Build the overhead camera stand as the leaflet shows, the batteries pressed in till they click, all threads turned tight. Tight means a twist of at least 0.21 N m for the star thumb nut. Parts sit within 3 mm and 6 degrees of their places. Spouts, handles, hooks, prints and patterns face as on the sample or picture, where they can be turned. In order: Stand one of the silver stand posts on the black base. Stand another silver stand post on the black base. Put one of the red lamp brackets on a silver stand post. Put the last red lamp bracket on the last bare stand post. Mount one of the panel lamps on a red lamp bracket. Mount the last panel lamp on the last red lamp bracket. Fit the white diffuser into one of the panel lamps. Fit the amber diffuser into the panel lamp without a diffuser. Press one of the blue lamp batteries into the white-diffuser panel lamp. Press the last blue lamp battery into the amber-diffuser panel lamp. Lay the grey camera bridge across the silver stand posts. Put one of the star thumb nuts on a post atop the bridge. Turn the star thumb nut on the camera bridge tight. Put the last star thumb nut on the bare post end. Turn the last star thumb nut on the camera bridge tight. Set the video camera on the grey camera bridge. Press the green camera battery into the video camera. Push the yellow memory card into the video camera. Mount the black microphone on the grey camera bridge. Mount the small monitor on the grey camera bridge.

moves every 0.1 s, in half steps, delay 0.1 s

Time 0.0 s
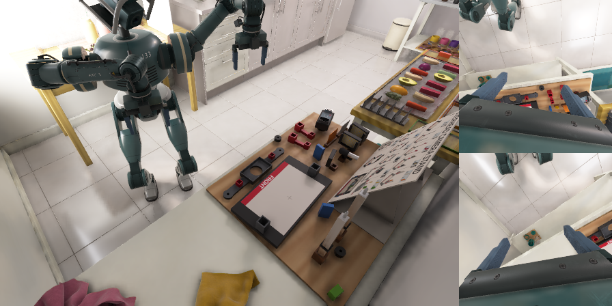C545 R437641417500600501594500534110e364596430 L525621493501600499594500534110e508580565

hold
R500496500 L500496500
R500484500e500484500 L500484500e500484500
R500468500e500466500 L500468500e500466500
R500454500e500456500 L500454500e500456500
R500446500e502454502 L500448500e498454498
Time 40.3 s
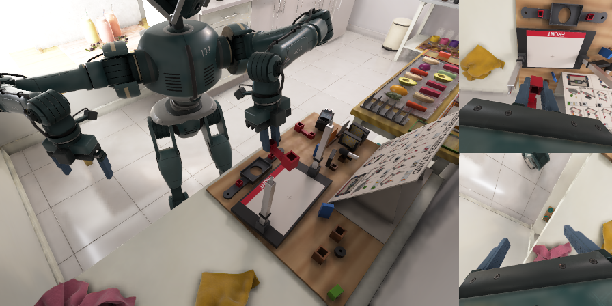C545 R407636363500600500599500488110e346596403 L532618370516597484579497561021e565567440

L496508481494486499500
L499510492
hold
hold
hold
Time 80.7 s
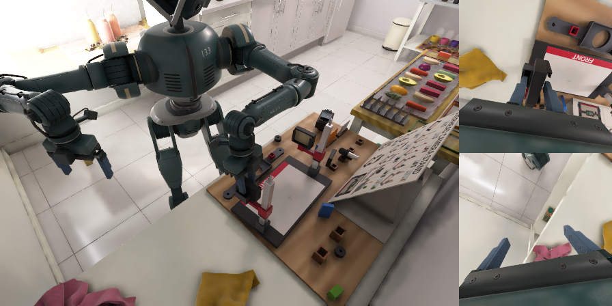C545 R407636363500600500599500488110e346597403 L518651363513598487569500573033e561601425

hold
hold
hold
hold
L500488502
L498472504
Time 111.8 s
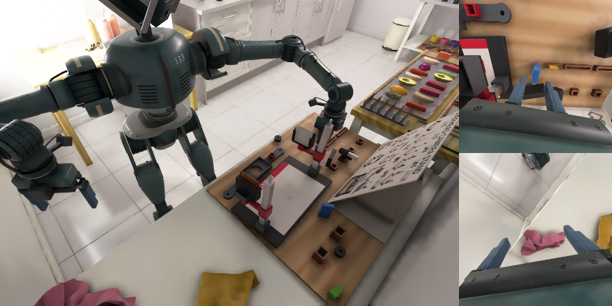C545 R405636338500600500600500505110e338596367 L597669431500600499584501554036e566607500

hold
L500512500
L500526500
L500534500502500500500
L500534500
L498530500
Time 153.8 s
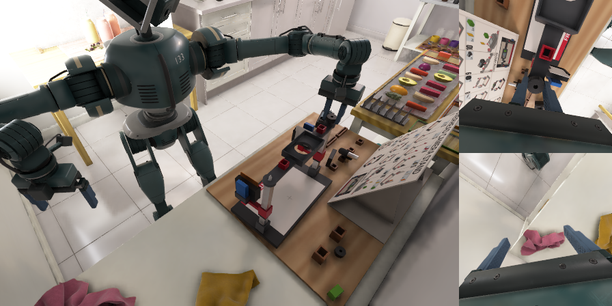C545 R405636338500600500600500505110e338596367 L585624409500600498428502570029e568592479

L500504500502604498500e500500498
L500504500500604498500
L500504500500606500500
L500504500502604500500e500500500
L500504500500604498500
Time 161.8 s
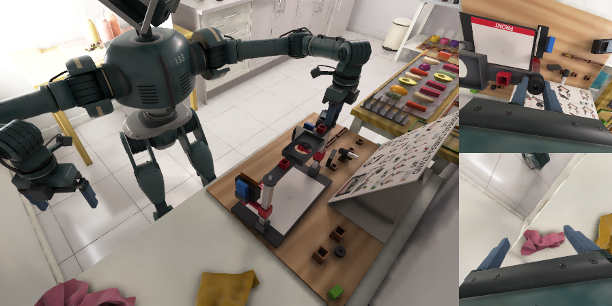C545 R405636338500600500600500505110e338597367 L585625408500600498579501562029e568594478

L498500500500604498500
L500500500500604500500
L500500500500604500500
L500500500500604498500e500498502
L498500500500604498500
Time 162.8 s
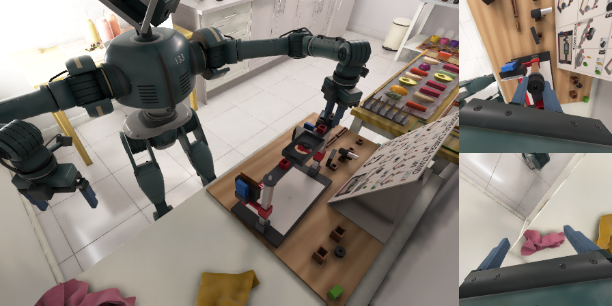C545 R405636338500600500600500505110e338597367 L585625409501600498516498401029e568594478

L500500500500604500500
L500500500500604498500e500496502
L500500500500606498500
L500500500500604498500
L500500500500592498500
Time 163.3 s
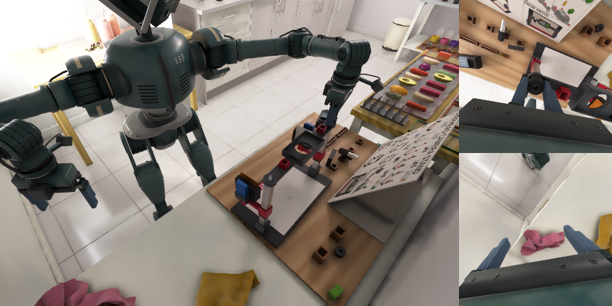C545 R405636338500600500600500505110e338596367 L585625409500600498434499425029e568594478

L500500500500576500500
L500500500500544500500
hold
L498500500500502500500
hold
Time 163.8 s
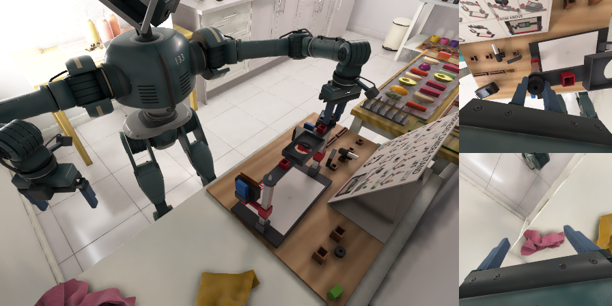C545 R405636338500600500600500505110e338596367 L585625409500600498408500462029e568595478

L500500500500498500510
L500500500500492502509
L500500500500480502500
L500500500500452500500
L500500500500426500500e500496500
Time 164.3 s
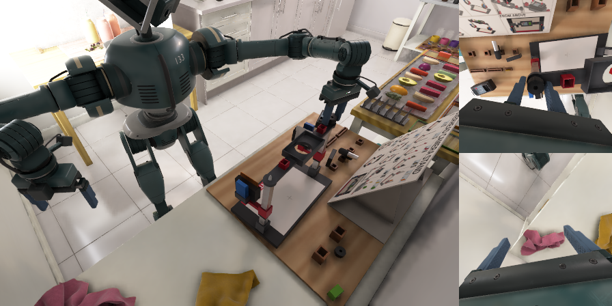C545 R405636338500600500600500505110e338596367 L585625409500600498416499445038e568595478

L500500500500410502500
L500500500500402502500
L500502500500396502500e500498500
L500500500500394500500
L500498500500394500500
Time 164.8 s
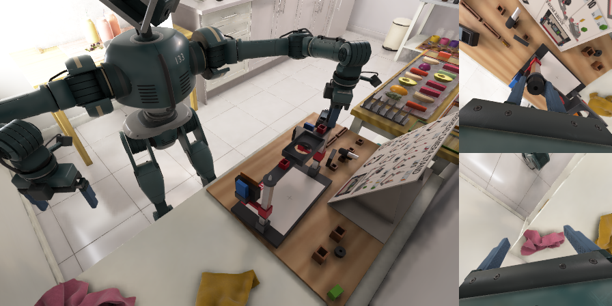C545 R405636338500600500600500505110e338596367 L585626408500600498484498401038e568594478

L500500500498396502500e500496502
L500500500498396502500
L500500500500396502500
L500500500500394502500
L500500500500396500500e500494500
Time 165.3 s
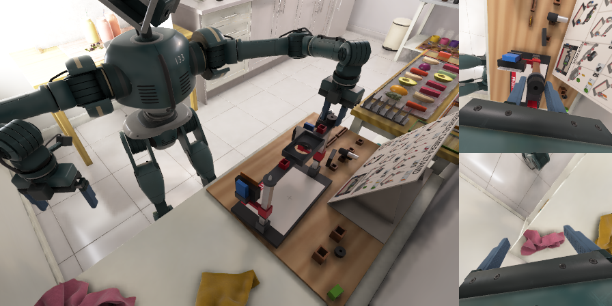C545 R405636338500600500600500505110e338597367 L585625408500600497574498432038e568594478

L500500500500398500500
L500500500500396502500
L500502500500394502500
L500500500498396502500e500496502
L500500500498396502500
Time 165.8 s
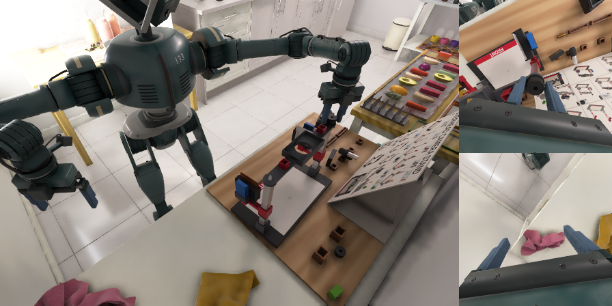C545 R405636338500600500600500505110e338596367 L585626408500600498597500524038e568594478

L500498500500396502500
L500500500500394502500
L500502500500394502500e500496502
L500500500500396502500
L500498500500396500500
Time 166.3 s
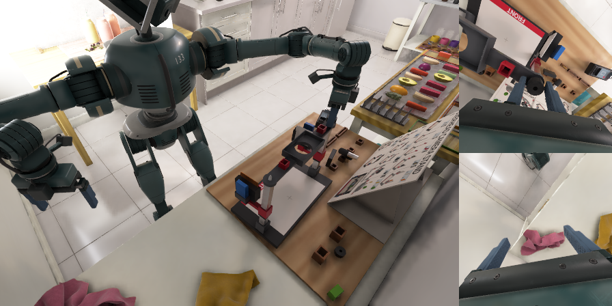C545 R405635338500600500600500505110e338596367 L585625409500600498524502597038e568593479

L500500500500396500500
L500502500498396502500e499494504
L500500500498396502500
L500498500500396502500
L500500500500394502500
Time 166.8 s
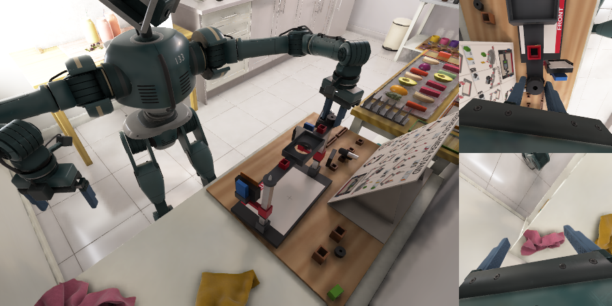C545 R405636338500600500600500505110e338596367 L585625408500600498439502580038e568592479

L500502500500398500500
L500500500500408500500
L500500500498426502500
L500500500498458500500e499494504
L500500500500486500500
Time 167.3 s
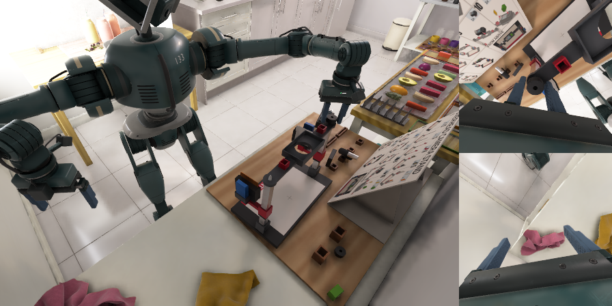C545 R405636338500600500600500505110e338596367 L585626408500600497401500510038e568593479

hold
hold
L500500500500510500487
L500500500500522500500
L500500500500546500500
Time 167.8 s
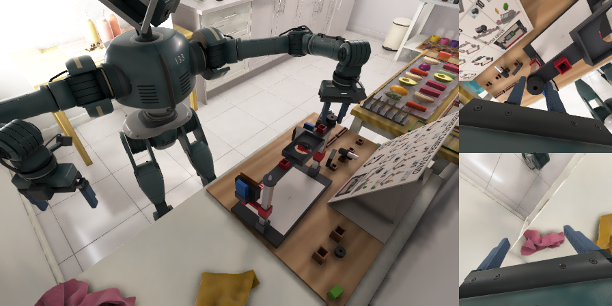C545 R405636338500600500600500505110e338596367 L585625408500600497401501515030e568592479

L500500500500572498500
L500500500500590498500
L500500500500600498495
L500500500500604498500e500496502
L500500500500606498500
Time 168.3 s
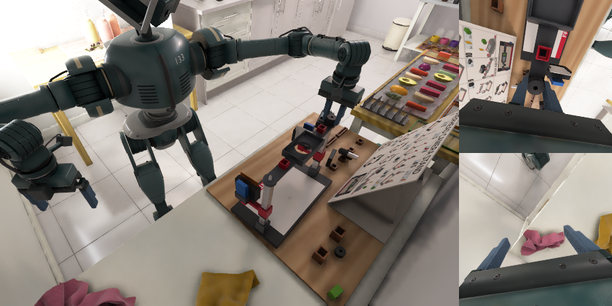C545 R405636338500600500600500505110e338596367 L585625408500600498437502578029e568593479

L500500500500606498500
L500500500500606498500
L500500500500604498500
L500500500500604500500e500498502
L500500500500604500500
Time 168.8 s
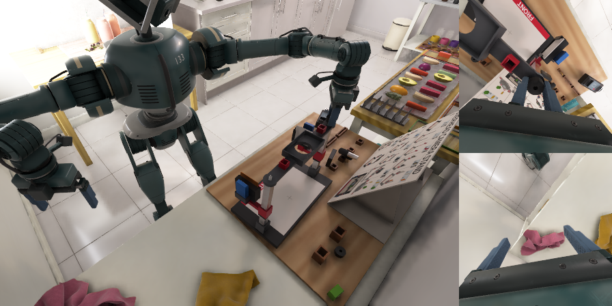C545 R405636338500600500600500505110e338596367 L585625408500600498540502592029e568593479

L500500500500604498500
L500500500500606498500
L500500500500604500500e500498502
L500500500500606500500
L500500500500604500500
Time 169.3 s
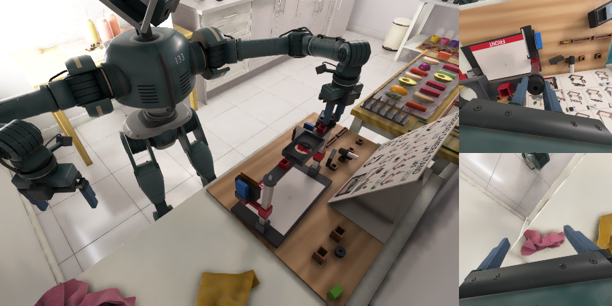C545 R405636338500600500600500505110e338596367 L585626409500600498596500527029e568593479

L500500500500606500500
L498500500500604500500
L498500500500602498500e500496502
L498500500500604498500
L500500500502606500500
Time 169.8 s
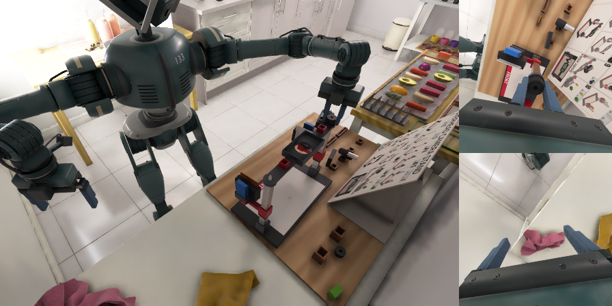C545 R405636338500600500600500505110e338596367 L585626408501600498576498435029e568594479

L500500500502606500500
L500500500500604498500
L500500502500606498500e499494504
L500500500500606500500
L500500500500606500500
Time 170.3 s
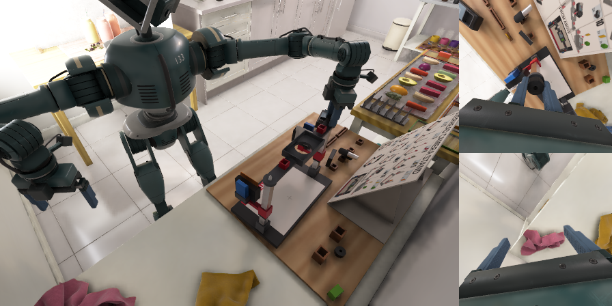C545 R405636338500600500600500505110e338596367 L585626409500600498486498401029e568594479

L500500500500604498500
L500500500500602498500
L500500500500592500500
L500500500500574500500
L498500500500542500500
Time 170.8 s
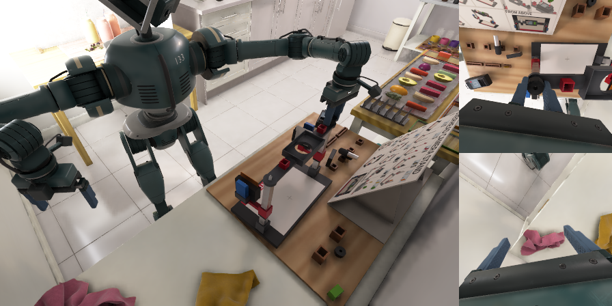C545 R405636338500600500600500505110e338596367 L585626409500600498413499450029e568595478

L498500500500514500500
hold
L500500500
L500500500500498500510e500494500
L500500500500492500509e500494500
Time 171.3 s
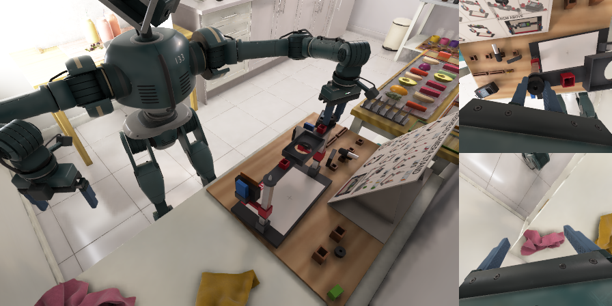C545 R405636338500600500600500505110e338596367 L585626408501600498408500461029e568595478

L500500500500480502500e500498500
L500502500500454502500
L500500500500428500500
L500500500500410500500
L500500500498400502500e499494504
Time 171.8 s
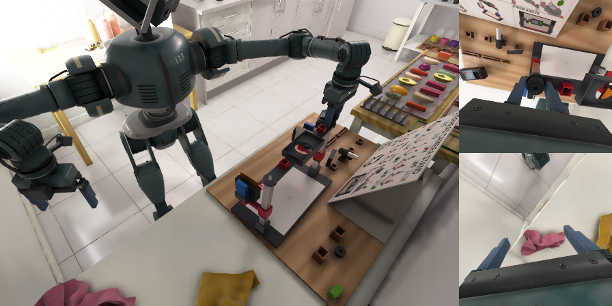C545 R405636338500600500600500505110e338596367 L585626408500600498432499427038e568595478

L500500500498394502500
L500498500500394502500
L500500500500396502500
L500500500500396500500
L500500502500394500500e500496502
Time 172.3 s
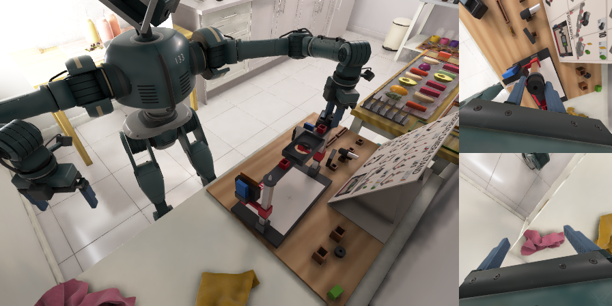C545 R405636338500600500600500505110e338596367 L585626408500600498523498403038e568594478

L500500500500394502500
L500500500500396502500
L500500500500396502500
L500500500500396502500e500496500
L500500500500396500500
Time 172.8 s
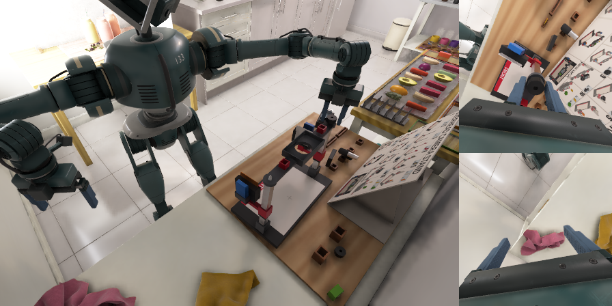C545 R405636338500600500600500505110e338596367 L585626409500600498597500474038e568594478

L500500500498394500500
L500500500498396502500e500496502
L500500500500396502500
L500500500500396502500
L500502500500394502500
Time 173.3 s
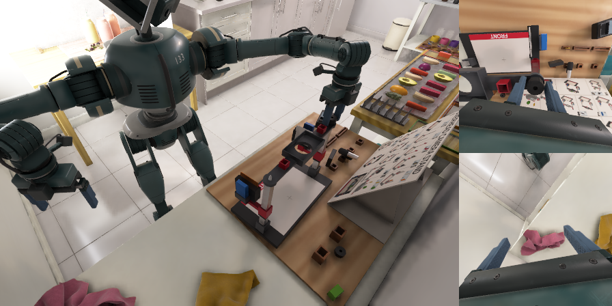C545 R405636338500600500600500505110e338596367 L585626408500600498580501559038e568593479

L502500500500396502500e500498500
L500498500498396500500
L500500500498396500500
L500502500500398502500e500496500
L500500500500396502500
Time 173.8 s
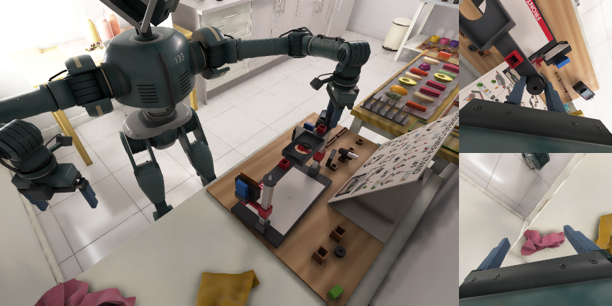C545 R405636338500600500600500505110e338596367 L585626409500600498495502600038e568594479

L500498500500394502500
L500500500500396502500
L500500500498396500500e500498500
L500500500498396500500
L500500500500408502500
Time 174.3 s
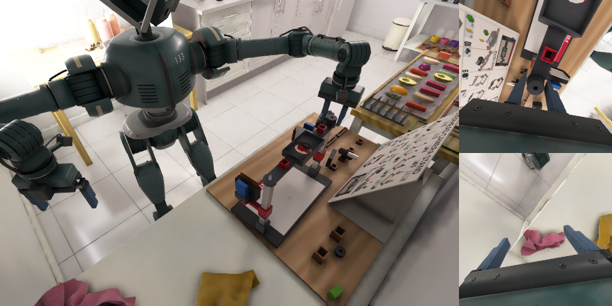C545 R405636338500600500600500505110e338596367 L585626408501600498414502551038e568593479

L500500500500426502500e500496498
L500500500500456500500
hold
hold
hold
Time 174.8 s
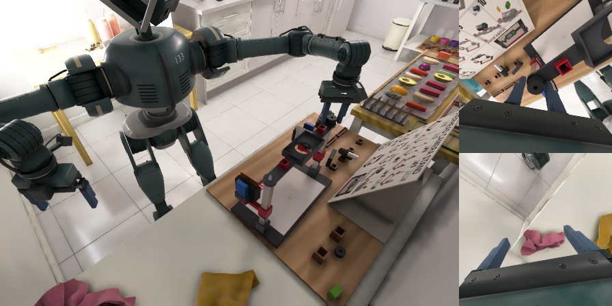C545 R405636338500600500600500505110e338596367 L585626408500600498400501507038e568593479

L500500500500510500480
L500500500500522500500
L500500500500548500500
L500502500500574500500
L500502500500594498500e500500498
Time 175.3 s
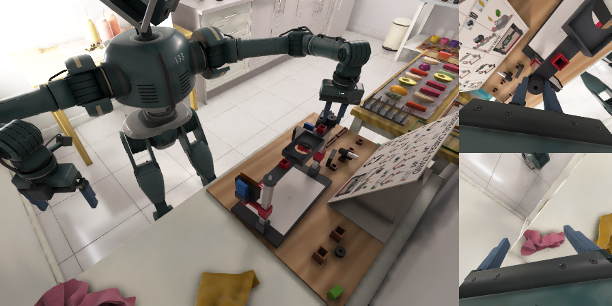C545 R405636338500600500600500505110e338596367 L585626409500600498406501534029e568593479

L500502500500602498500
L500502500500608498500
L500500500500608498500e500496500
L500500500500608500500
L500502500500606500500
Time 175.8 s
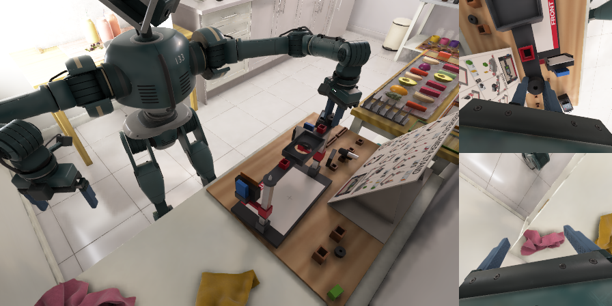C545 R405636338500600500600500505110e338596367 L585626409500600498475502597029e568593479

L498502500500608498500
L498502500500608498500
L500502500500606500500e500496500
L500502500502606500500
L500502500500608500500
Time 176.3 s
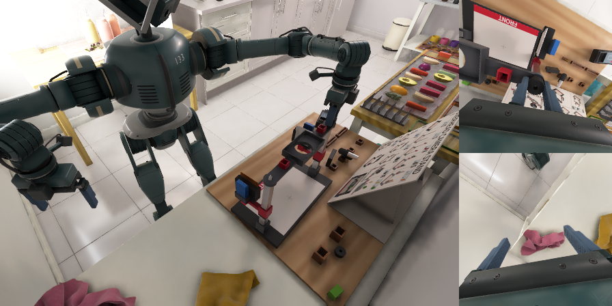C545 R405636338500600500600500505110e338597367 L585626408501600498576501565029e568593479

L500502500500608500500
L500502500500608500500
L498502500500608500500e500498502
L498502500500608500500
L500502500502606500500
